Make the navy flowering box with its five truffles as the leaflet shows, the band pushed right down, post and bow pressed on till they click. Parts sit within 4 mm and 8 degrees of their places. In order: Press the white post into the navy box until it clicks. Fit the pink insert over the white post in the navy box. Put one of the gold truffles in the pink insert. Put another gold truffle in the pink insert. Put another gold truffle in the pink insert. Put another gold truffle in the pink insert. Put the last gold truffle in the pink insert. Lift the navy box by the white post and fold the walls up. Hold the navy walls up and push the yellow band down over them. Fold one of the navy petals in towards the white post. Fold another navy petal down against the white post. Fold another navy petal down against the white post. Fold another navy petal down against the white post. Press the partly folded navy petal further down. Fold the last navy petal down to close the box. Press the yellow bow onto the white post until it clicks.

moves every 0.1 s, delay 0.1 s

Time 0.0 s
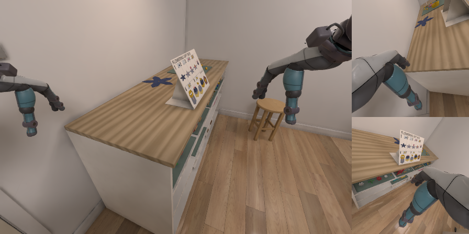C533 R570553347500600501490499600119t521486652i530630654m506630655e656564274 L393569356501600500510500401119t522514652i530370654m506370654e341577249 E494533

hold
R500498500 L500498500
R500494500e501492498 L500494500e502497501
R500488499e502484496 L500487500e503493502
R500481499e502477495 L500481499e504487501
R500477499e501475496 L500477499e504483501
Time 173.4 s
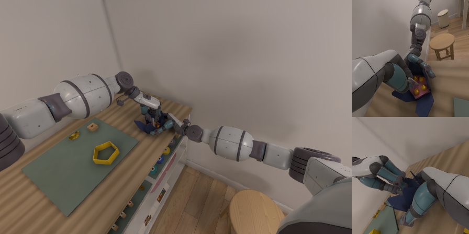C544 R468654395402519492492505600117t521490651i530631651m506623655e614619311 L470644396502600501400502491000t522456653i524431654m509444579e394567299 E476544

Ri500497502
Rt500503502m500498500
Rt500503501i500496501
Rt500506503i500493503m500495500
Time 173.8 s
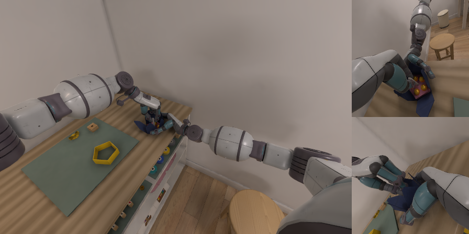C544 R468654395402519492492505600113t521491651i530629653m506621655e614619311 L470644396502600501400502491000t522456653i524431654m509444579e394567299 E476544

Rt500507503m500495500 Lt500491498i501508498
Rt500512503i500489503m500489500 Lt500497499i501503499
Lt500501500i500499500
Rt500512501m500493499
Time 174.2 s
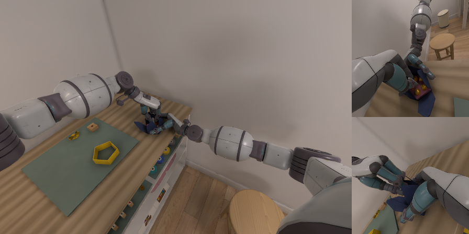C544 R468654395402519492492505600106t521494654i530624655m506616655e614619311 L470644396502600501400502491000t523456653i524430655m509444579e394567299 E476544

Rm500493499 Lt500501500i500499500
Rt500509501 Li500499500
Rt500506501i499495501m500495500 Lt500503500i500497500
Rt500502501i499497500m500496500 Lt500504500i499496500
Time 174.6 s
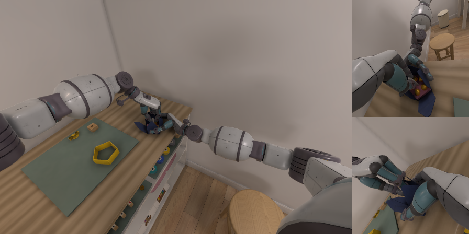C544 R468654395402519492492505600098t521499654i530621655m506614655e614619310 L470644396502600501400502491002t523458653i525429655m509444579e394567299 E476544

Rt500500501i500499500m500497500
Li499496500m500502504
Rt500503500 Lt499501500m500501504
Rt500508501i500497501m500495500 Li500497500m500501509
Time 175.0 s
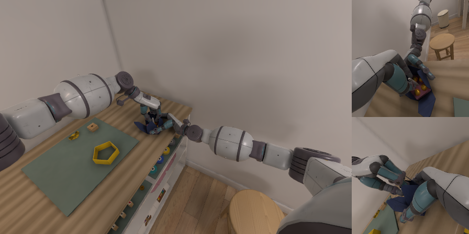C544 R468654395402519491492505600104t521494654i530622655m506615655e614619311 L470644396502600501400502491007t522462653i524424655m509445581e394567299 E476544

Rt500511501i500495501m500494500 Lm500500506
Rt500508501 L500495500m500500504
Rt500505501m500495500 L499489499m500500503
Rt500502501i500498500m500496500 L496480496500499500500
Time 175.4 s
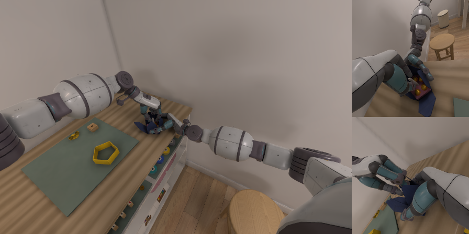C544 R468654395402519492492505600098t522499654i530620655m506614655e614619310 L470643396502600501400502491008t522462653i524422655m509445587e394567299 E476544

Rt499500500i500499500m500497500 L490477492t500503500i499497500m500500503
Rt500501500i500501500 L480478483500498500500t500506500i499494500m499500503e472484484
L469484474500498500500t500509500i499491500e462485475
L459491465499497500500t500511500i499490500m500500502e454489465
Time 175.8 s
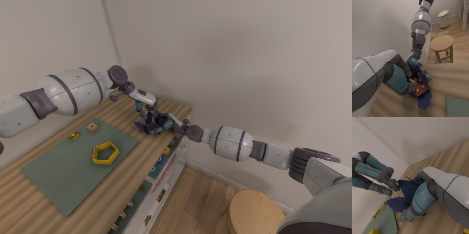C544 R468654395402519491492505600101t521496654i530621655m506614655e614619310 L466635393501600501401501490012t521464653i523419655m509446591e387562296 E476544

Rt500501500 L453498459499496500500t500512500i499489500m500500501e452495458
Rm500498499 L449502456499496500500t500512500i499489500e452496453
L449502455499496500500t500512500i499489500e455496451
Rt500500501 L449503455499496500500t500511500i499489500e459497450
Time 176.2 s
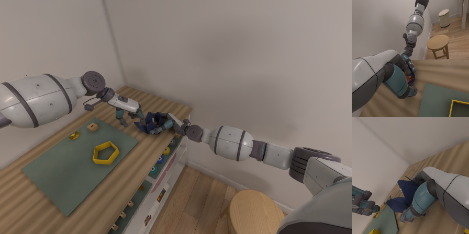C544 R468653395402519491492505600101t521496653i530622655m506614655e614619311 L445633376501600501401501484034t521480653i522404655m508446593e368558280 E476544

Rt500499500 L450503456499496500500t500511500i500489500e463497449
Ri500501500 L452505459499497500500t500511500i500489500e469498452
Rt500504500i500499500m500497500 L456509462499497500500t500512500i500489500e474500455
Rt500508502i500496501m500496501 L465514470499497500500t500512500i500489500e481503463
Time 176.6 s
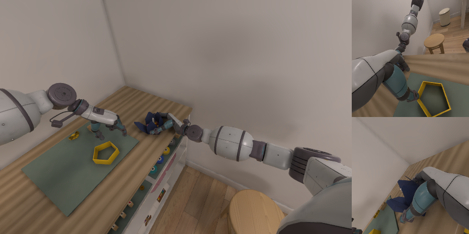C544 R468654395402519491492505600104t521494653i530623655m506614654e614619311 L426635359500600501402501479055t521493653i521390655m508446593e353557260 E476544

Rt500506502m500497501 L475517478t500512500i500489500e488505475
Rt500504500m500497500 L487517488t500511500i500489499
Rt500505500i500496500m500495499 L495514495t500508500i500492499
Rt500508501i500493501m500494500 L499507500
